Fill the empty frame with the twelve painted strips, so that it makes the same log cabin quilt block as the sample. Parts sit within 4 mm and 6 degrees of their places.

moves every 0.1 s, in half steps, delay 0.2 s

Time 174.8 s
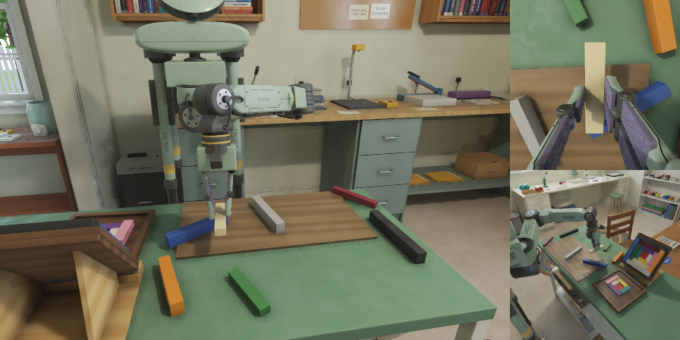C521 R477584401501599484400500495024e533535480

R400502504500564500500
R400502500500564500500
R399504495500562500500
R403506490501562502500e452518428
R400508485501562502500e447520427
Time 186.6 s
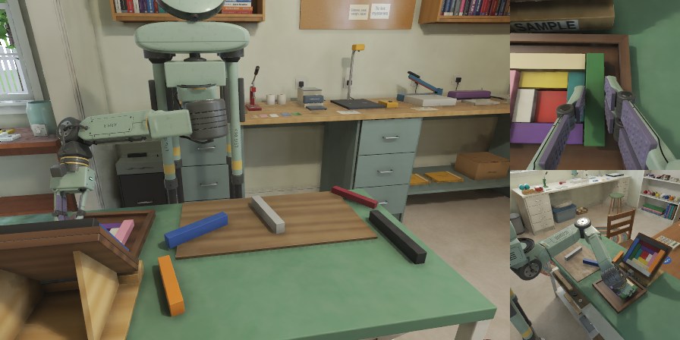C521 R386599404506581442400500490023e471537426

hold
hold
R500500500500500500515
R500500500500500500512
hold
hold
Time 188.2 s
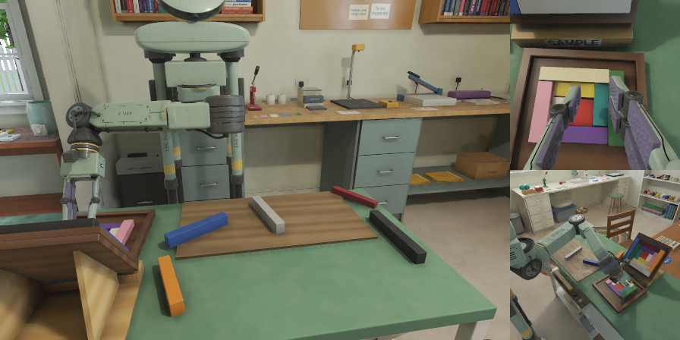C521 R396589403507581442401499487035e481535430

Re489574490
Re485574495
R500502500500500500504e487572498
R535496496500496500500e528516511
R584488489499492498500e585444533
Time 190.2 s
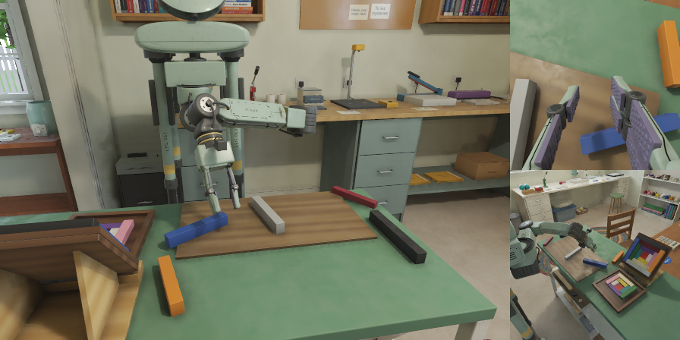C521 R485585409525581447410499456039e538553493

R621502546499486498500
R614502550502486499500
R615504555502486499500
R610504555500486500500
R610504560500486500500
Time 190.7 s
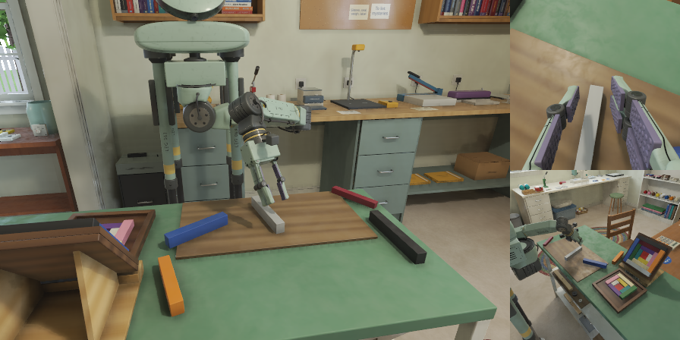C521 R515585421532581451416500446039e539558524

R611504564500486500500
R605506566499486498500
R606508572501486497500
R603508574502486499500
R600508578500486500500
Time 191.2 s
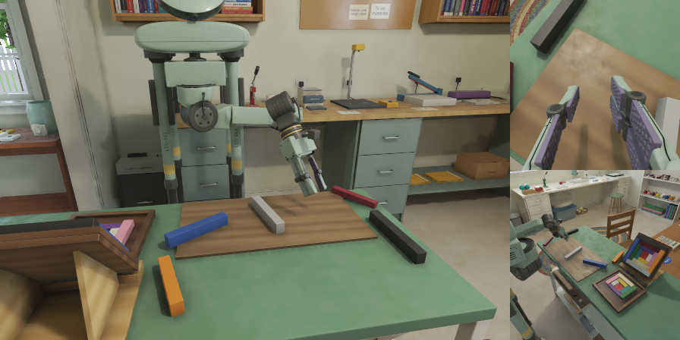C521 R543587437537581455423499436039e532564548

R590508572500488500500e466532548
R560506550e478534525
hold
hold
hold
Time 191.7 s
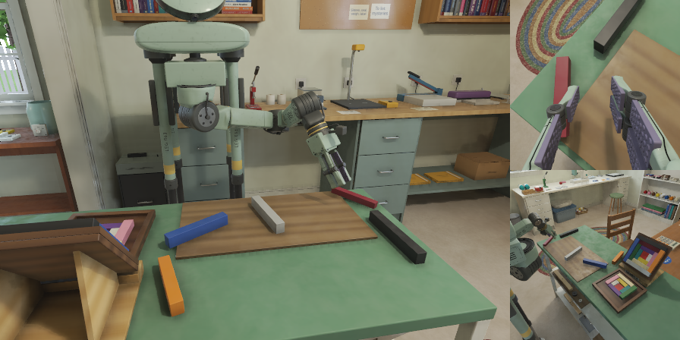C521 R564588453541581458429499430039e524570562

R513494511506496506500
R528488523512494512500
R546494538515494514500
R552510544514494515500
R542524535508494509500
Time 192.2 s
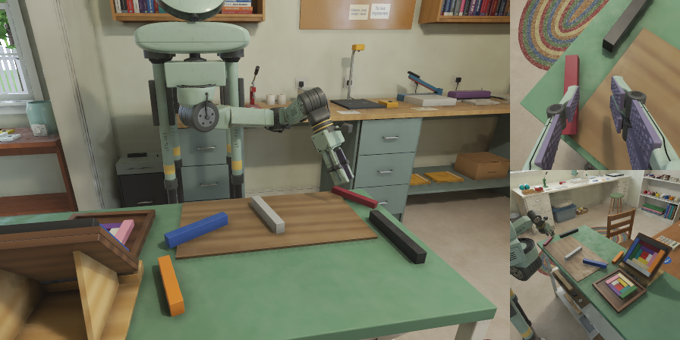C521 R567587456538585464431500428040e525567561

R525526518504496502500
R509518507
R504506502
hold
R500500500
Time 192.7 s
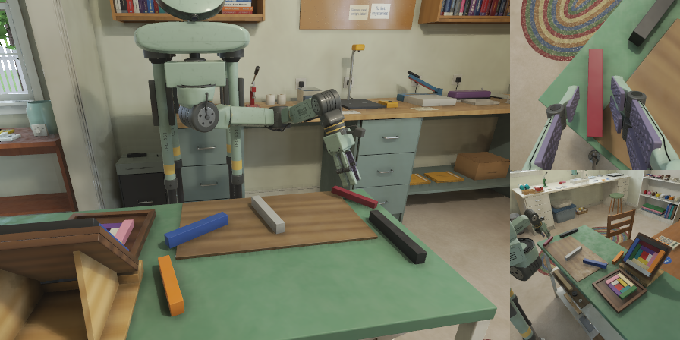C521 R575592462534589470433500426039e525566561

R499502498
R501514497502500503500
R504526495504502507500
R506536494507502508500
R506538494507502508500
R504532495
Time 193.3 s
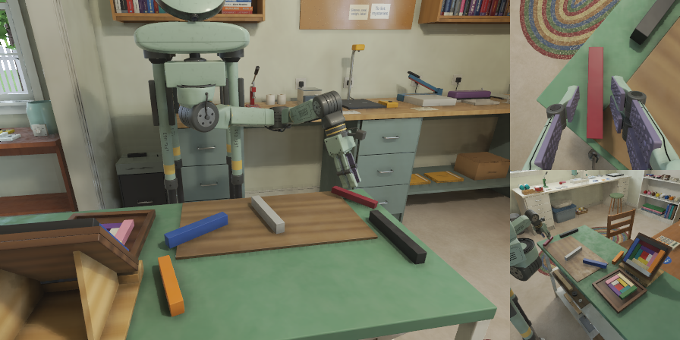C521 R575594462532590471433500426039e526567560

R502522496502502503480
R502512496
hold
hold
hold
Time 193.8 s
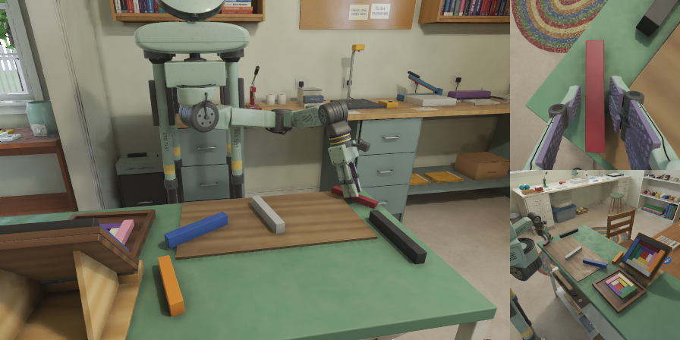C521 R576601461528592473432499427033e527568558

hold
R500478500
R500454500500500500494
R500436500
R500438500
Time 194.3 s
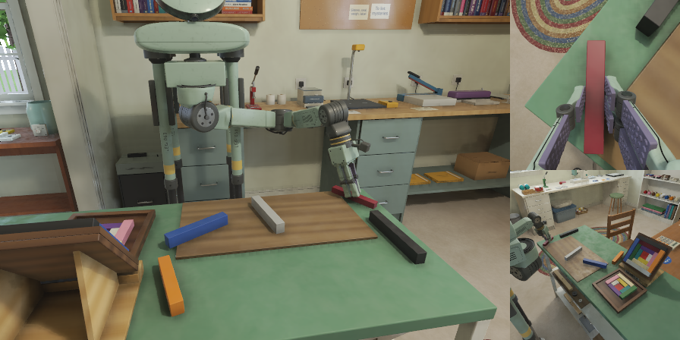C521 R576600460528592473432500427024e527568558

R502460499
R502484499
hold
hold
hold
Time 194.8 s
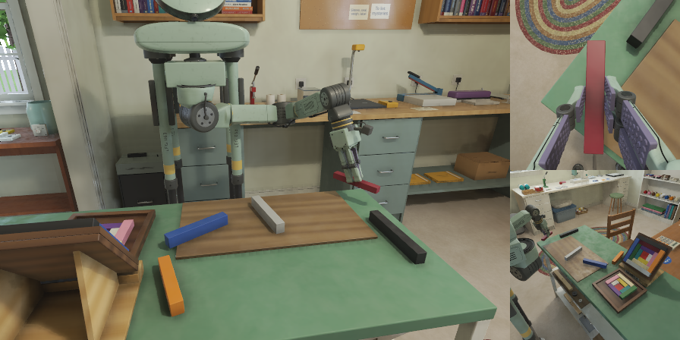C521 R577588460528592473432500427023e529561556

hold
R483492491500506500500
R462484483500514500500
R436482471500524500500
R417484463500532500500
R397488457499540498500
R389490455499544498500
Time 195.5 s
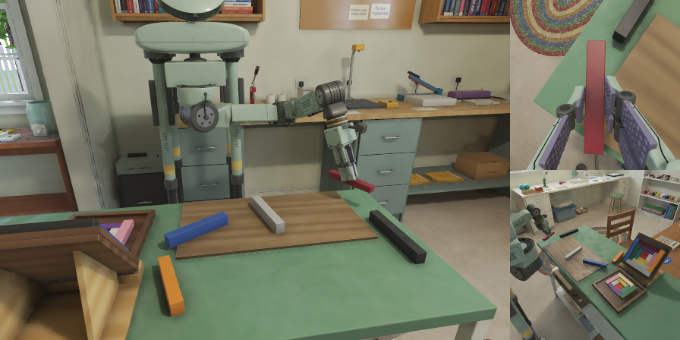C521 R570586457526592471426500433023e529560556

R384492455498546501500
R385494457498546501500e511514472
R384496458498546501500e513514471
R382496459498546501500e515508467
R381496462498546501500e517504462
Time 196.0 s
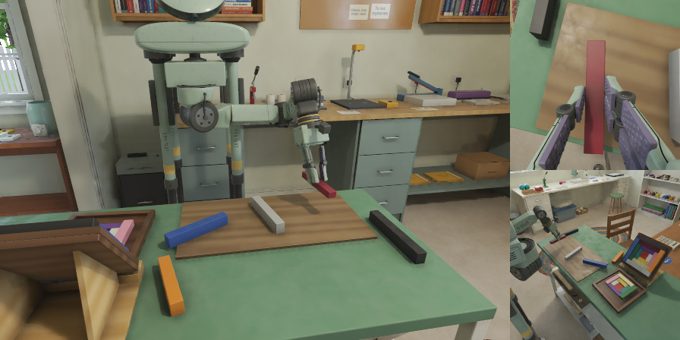C521 R542584446514592463406501466023e531561553

R381498464498546501500
R377498466498546504500
R378500468498546504500
R381500469498546501500
R378500471498546501500
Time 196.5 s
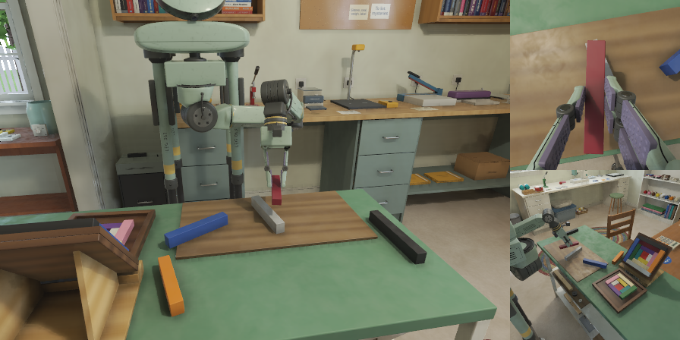C521 R511583436498591459400500506023e535562542

R380500474498546501500
R376502476497546502500
R378502480498546504500
R378504482498546504500
R378504482499546503500
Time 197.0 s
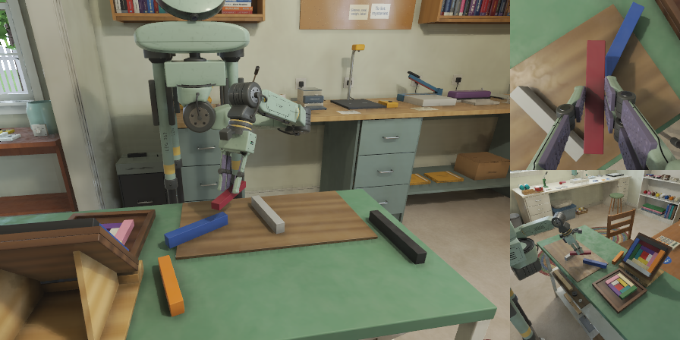C521 R480583429481590462411500545023e540561521

R377504485498546501500e486498380
R378504487498544504500
R376506488498544504500
R380508490499544503500
R377508492499546503500
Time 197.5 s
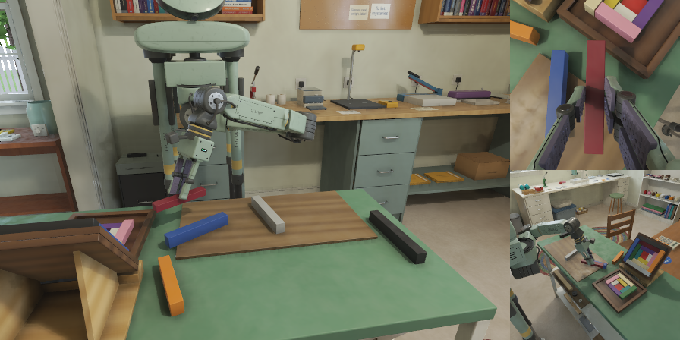C521 R448584425466590472436500577023e538559492

R378512494498544504500
R380514498498544504500
R392518499498540504500
R411518500499532503500
R436520499499522503500
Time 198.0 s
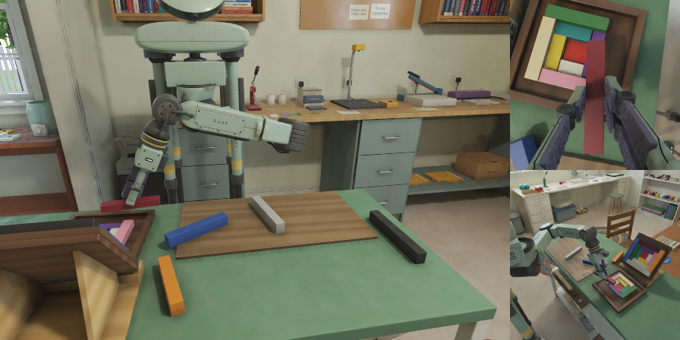C521 R416587423456589487471499596023e524558462

R461520498498514501500
R485514498
hold
hold
hold
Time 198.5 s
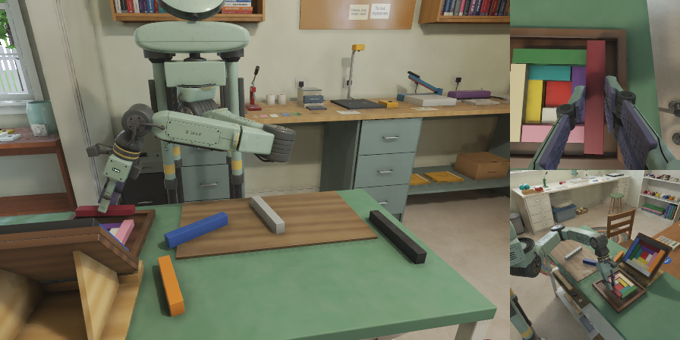C521 R401592423453588495490500599023e514560450

R501514502
R499528503
R499534503
R500530500
R501522497
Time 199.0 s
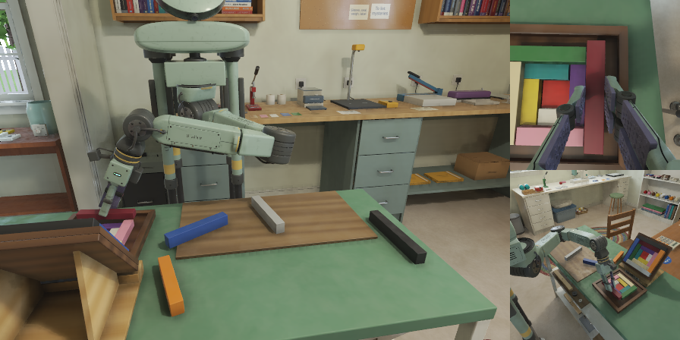C521 R401595423453588495489500599023e515561451

R502514496
hold
hold
R500502500
Re497510499
hold
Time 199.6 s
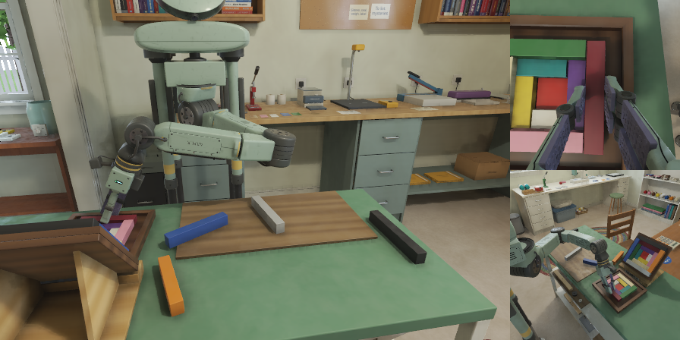C521 R402599423453588495489500599023e515564451

hold
R500500500500500500514
R500500500500500500512
hold
hold
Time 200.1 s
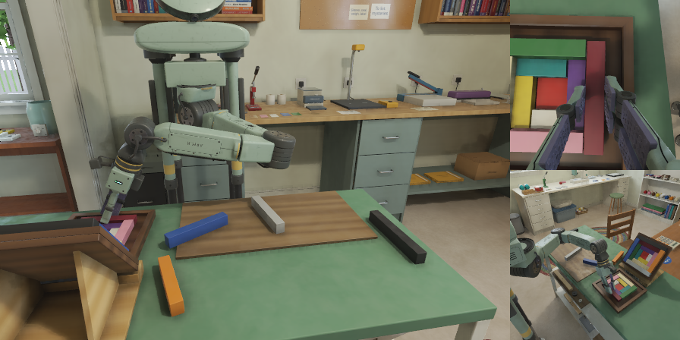C521 R402600423453588495489500599024e515565451

hold
hold
R500480500
R504458500501498502500
R527444495499484503500
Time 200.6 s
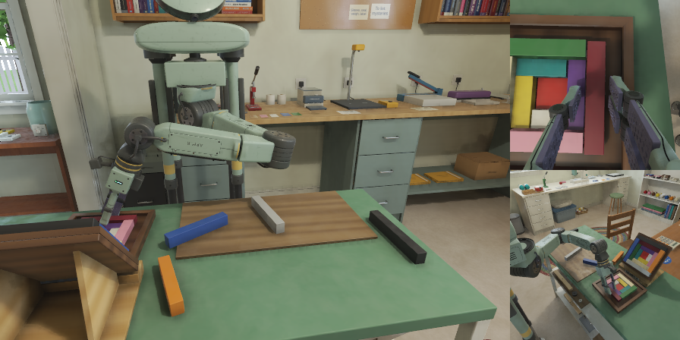C521 R402599423453588495489500599036e515565451

R557444489499466505504
R578454482497452507500
R586470476498444508500
R586482469497440507500
R583488464497440507500
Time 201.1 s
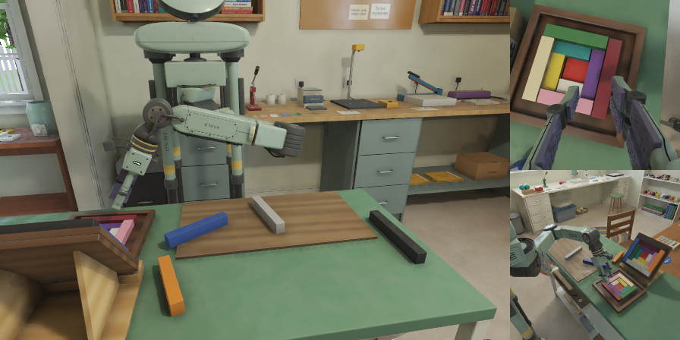C521 R414587420453586481464500593039e522560459

R578492458496440505500
R573496451498438504500
R569498447497438502500e510490520
R566498442497438502500
R556500438496440500500
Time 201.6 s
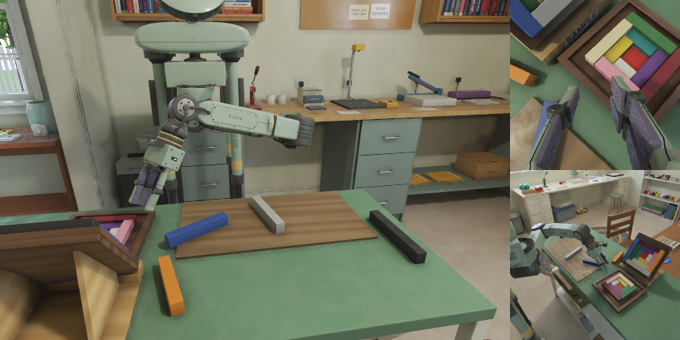C521 R434584410466583456421499561040e532558476

R550502432496440500500
R546504426496438500500
R541508424497438499500
R535510418496440498500
R529512413496440498500
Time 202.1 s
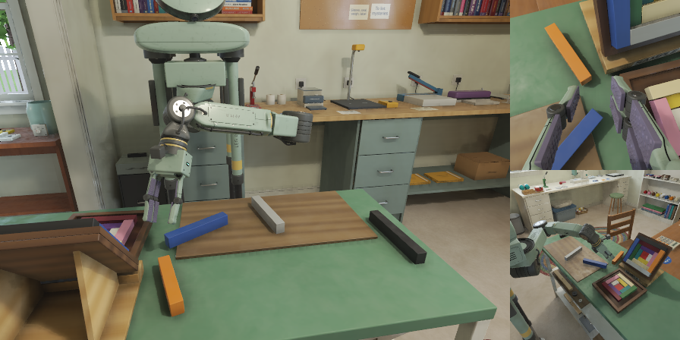C521 R448585393493581442401499512040e531554473

R522514417499444498500
R515518428499452498500
R508520446499466498500
R503518466499480498500
R501512483500490500500
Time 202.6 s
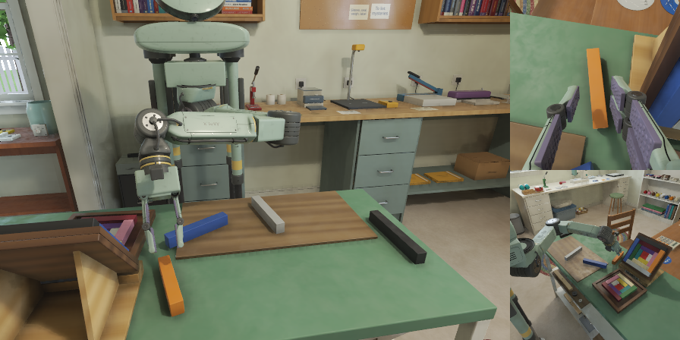C521 R455588373521580445407500464040e519550455

hold
R500502500
hold
R499502498
R501512497509500504500
R503524493520500509500
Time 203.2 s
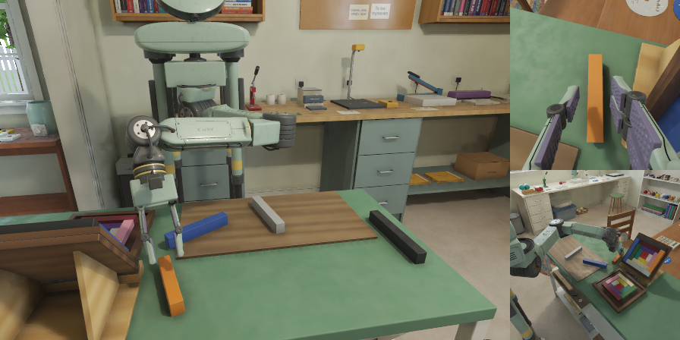C521 R455590370525580446409500458040e516550451

R504534491526500512500
R503536489526500512500
R502530492521500511500
R501520495514500508480
R502510496
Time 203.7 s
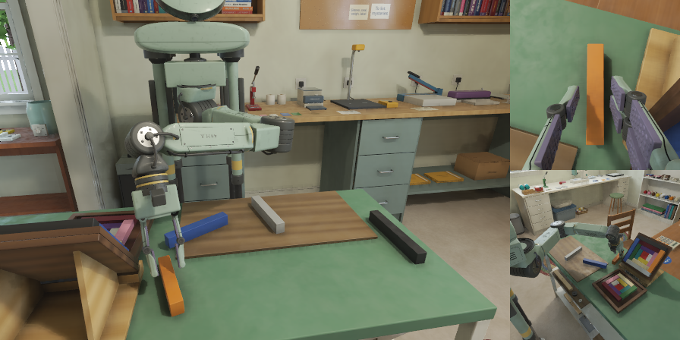C521 R456597368519590460409500458039e514553449

R502504496503500501500
hold
hold
hold
R500478500
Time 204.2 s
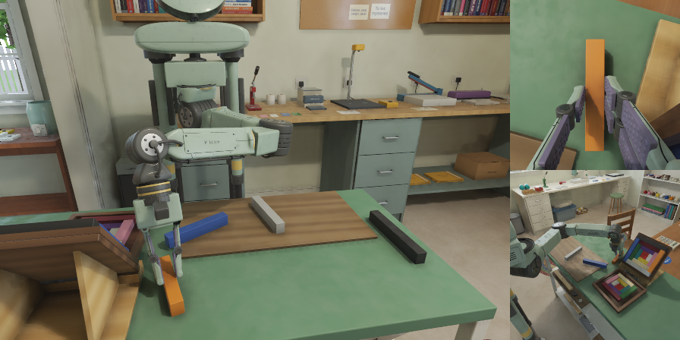C521 R456599367516593466409500458024e513555448

R500456500500500500494
R500438500
R498440501
R500460500
R500484500
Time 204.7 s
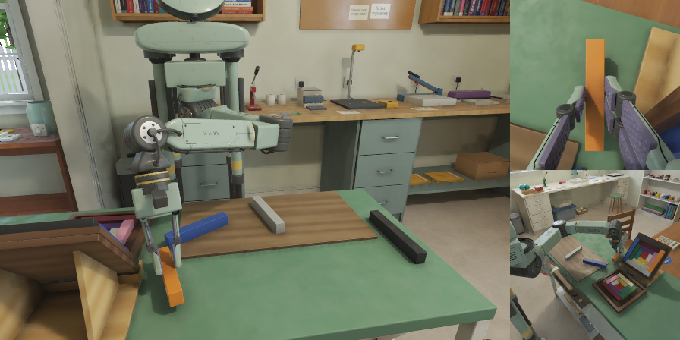C521 R456592367515593466409500458023e513551448

hold
hold
R502490515500502500500
R505478536500506500500
R507474566500508500500
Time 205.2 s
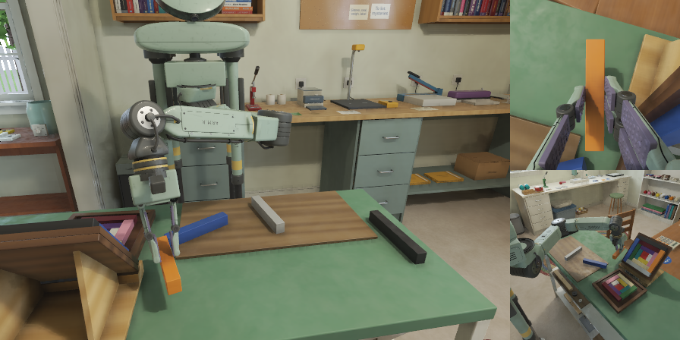C521 R456587367516593466409500458023e512548447

R503478587500512500500
R491484606502516499500e545472555
R476488615503518501500e537472550
R450494611503520501500e519480528
R429500599503522501500
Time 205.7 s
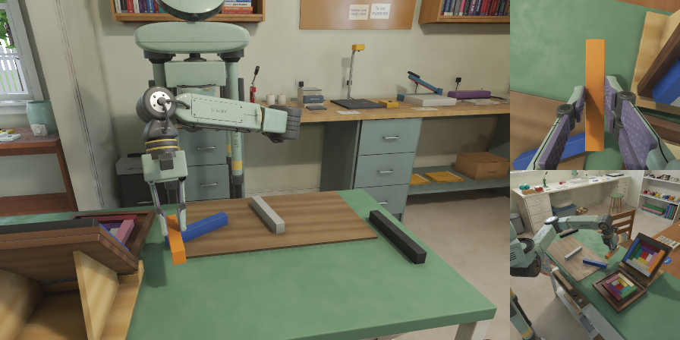C521 R456582384513592464406500466023e521545457

R407506579503522501500
R398508559503520501500
R397512543503516501500
R409516527502514499500
R436520513
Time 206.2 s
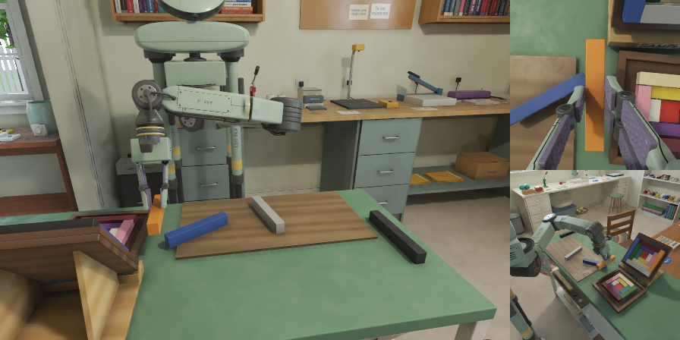C521 R438582407506593463401500483023e519541456

R459520506501506502500
R482512501
hold
hold
hold
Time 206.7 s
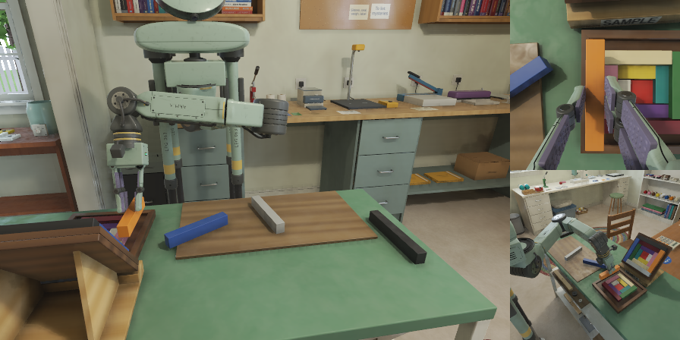C521 R423586410503593463400500491023e510541446

R500514500
R500530500
R500536500
R498532501
R498526501
R498524501
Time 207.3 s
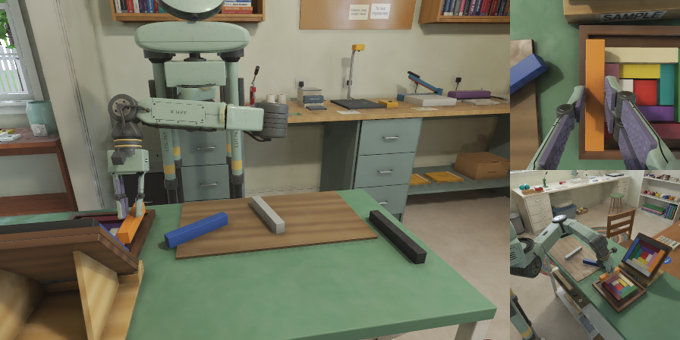C521 R423591410503593464400500491023e510543446

R499516498
R500512500
hold
hold
R500500500500500500500
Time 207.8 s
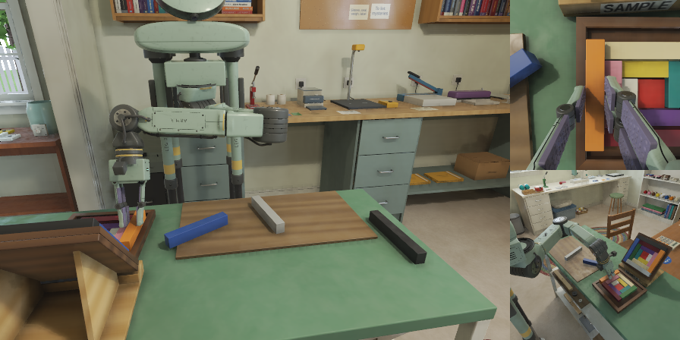C521 R423596410503593464400500491023e510546446

hold
R500500500500500500514
R499500498500500500512
hold
R500500500
hold
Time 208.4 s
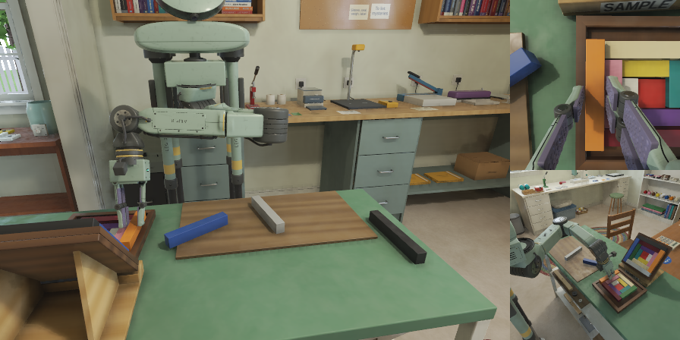C521 R423596410503593463400500491031e510546446

hold
hold
R500478500e497494499
R505456501e502486503
R534444503497496499500e523484523
R570448504497492499504e550482552
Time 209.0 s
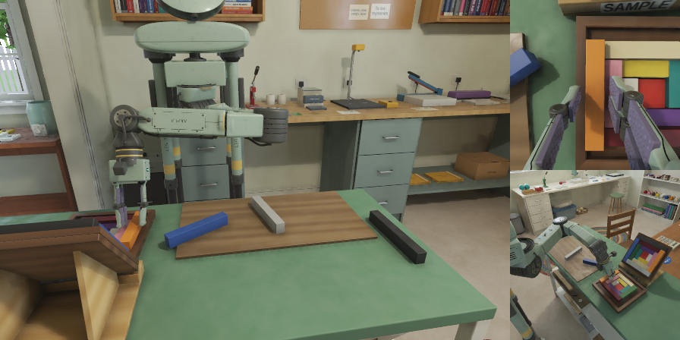C521 R423595410503593463400500491036e510545446

R601460509497490499500e573496580
R620474514497488499500
R626486520497488499500
R628492523496486498500
R624496528496486498500
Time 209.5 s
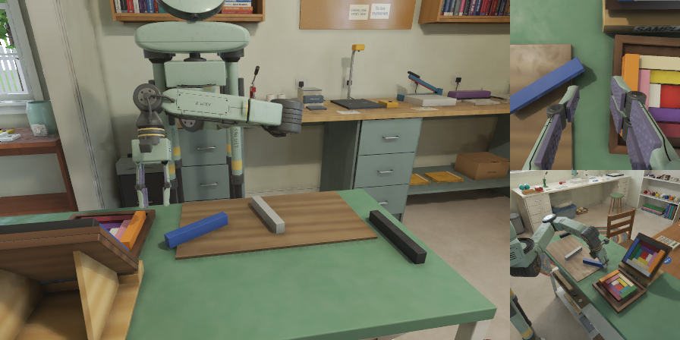C521 R441583412506592461401500484040e523543461

R624500533497486499500
R625502537499488498500
R622506541499488498500
R618510546499486498500e514544636
R618514548499486498500e501548634
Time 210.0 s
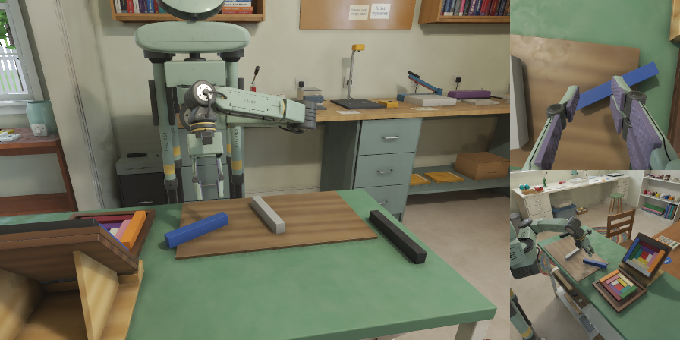C521 R474582420511591459404499473040e539551495

R605516547499488498500e491542617
R587518541501490497500
R561522531502492499500
R537520520
R516514507
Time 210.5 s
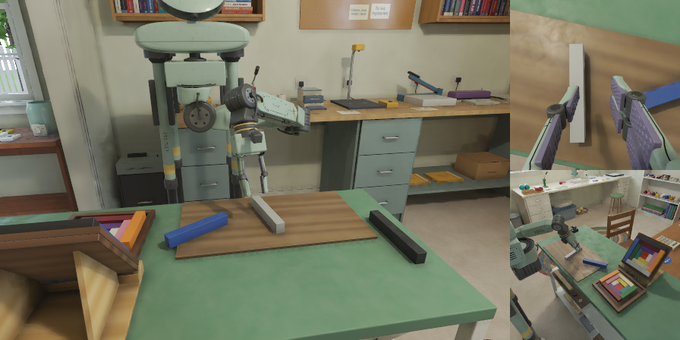C521 R501586432515590460407499463040e539562528

hold
hold
hold
R502512499503500501500
R502524496505500501500
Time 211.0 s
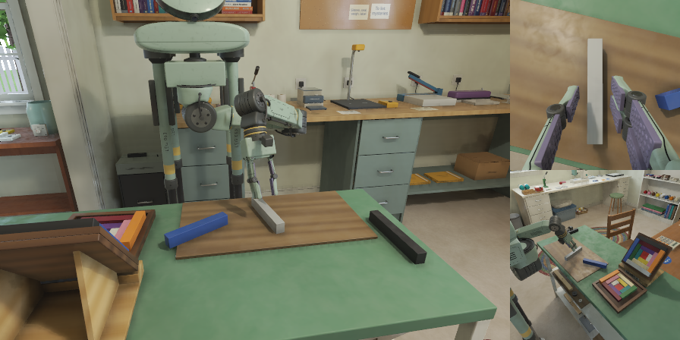C521 R506589434516590460408500462040e537564533

R503532493507500503500
R502532492505500501500
R501528495504500502500
R501520497504500502480
R501510497
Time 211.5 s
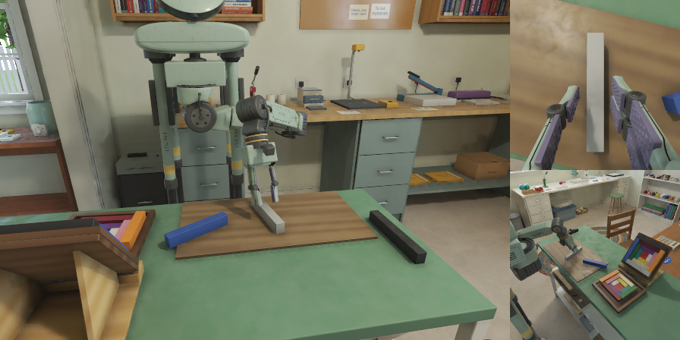C521 R507595433515592464408500462040e537566532

R501504497
hold
hold
hold
R500482500
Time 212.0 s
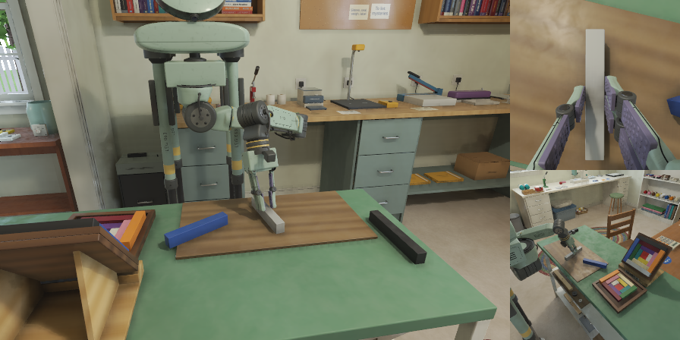C521 R507597432514593466408500462024e537567531

R500464500500500500494
R500450500
R500448500
R500464500
hold
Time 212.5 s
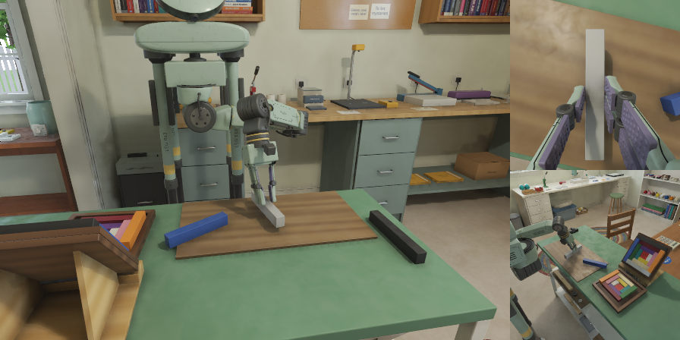C521 R507591432514593466408500462024e538563529

hold
hold
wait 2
R486488492500506500500
R469478484500516500500
R444476473500530500500
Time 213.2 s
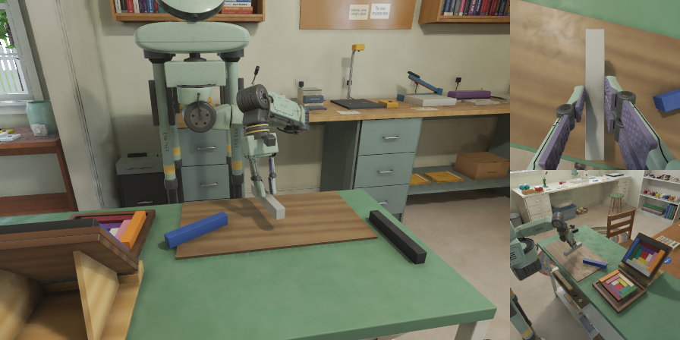C521 R507587432514593466408500462024e539561529

R422480463500542500500
R403484455500552500500
R397488452500556500500e502496410
R397490452498556501500e495500405
R393492450498558501500e488498398
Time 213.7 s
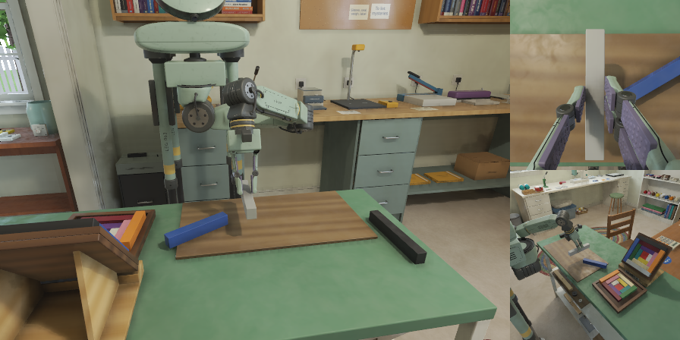C521 R491582425504593463401500490023e540556514

R394496452500558500500e483498398
R392496453498558501500e476500398
R395498453499556503500
R395498453501556502500
R396500451500556500500
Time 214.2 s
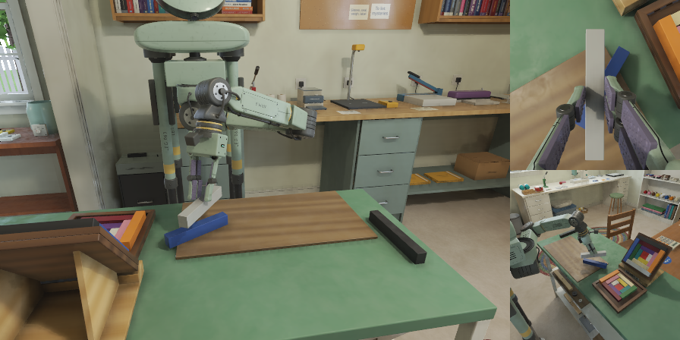C521 R464580412486593466408500540023e537555488

R392502453498558501500
R394504452498558501500
R397506452498556501500
R394508452498558501500
R395510453498556501500e418510414
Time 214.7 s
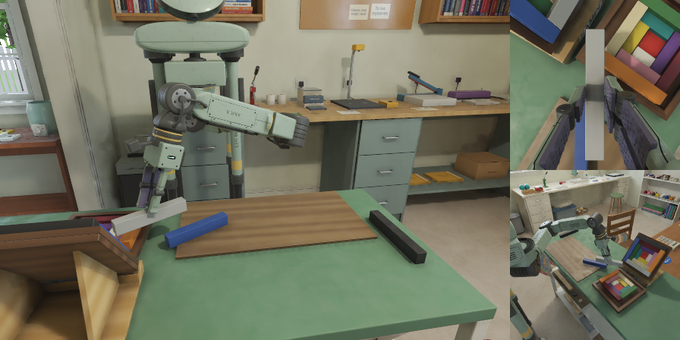C521 R437580400471593478440500580023e525554462

R408512459498550501500
R423516465498542501500
R447520474498530501500
R469518484498518501500
R487512494
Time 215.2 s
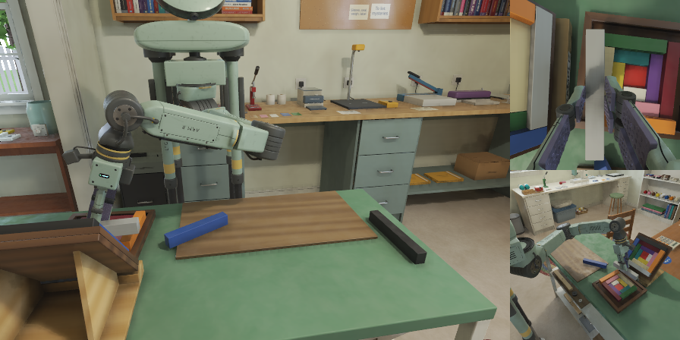C521 R412583389463593494483499599023e504555441

R496504498
hold
hold
hold
hold
R501514502
